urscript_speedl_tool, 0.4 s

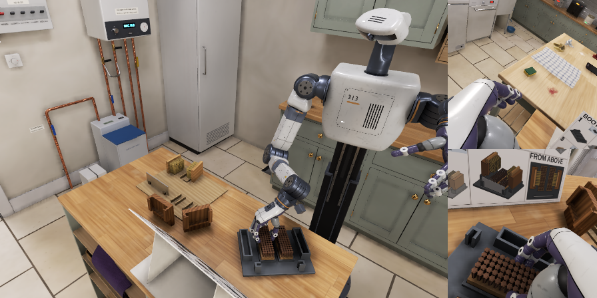R 178 803 677, 3 97 -23, -100 1 -7, 35, tips 15 21 124, 24 71 125, 6 72 125, -10 43 56, -22 42 51. L 461 372 525, -82 57 -6, -18 -15 97, 96, tips 15 12 123, 21 -106 124, 4 -106 125, -13 -107 122, -28 -104 102. Base. Camera 867, 2 53 85, 100 -3 0

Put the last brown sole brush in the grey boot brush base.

speedl(in_tool([-0.012, 0.000, 0.019, -0.01, 0.12, 0.00]), a=5) # right
rq_move(201) # right
set_thumb([0.000, 0.000, 0.000]) # right
set_index([0.000, 0.000, 0.000]) # right
set_middle([0.000, 0.000, 0.000]) # right
set_ring([0.000, 0.000, 0.000]) # right
set_little([0.000, 0.000, 0.000]) # right
speedl(in_tool([0.000, 0.000, 0.000, 0.00, 0.00, 0.00]), a=5) # left
rq_move(0) # left
set_thumb([0.000, 0.000, 0.000]) # left
set_index([0.000, 0.000, 0.000]) # left
set_middle([0.000, 0.000, 0.000]) # left
set_ring([0.000, 0.000, 0.000]) # left
set_little([0.000, 0.000, 0.000]) # left
set_base([0.000, 0.000, 0.000])
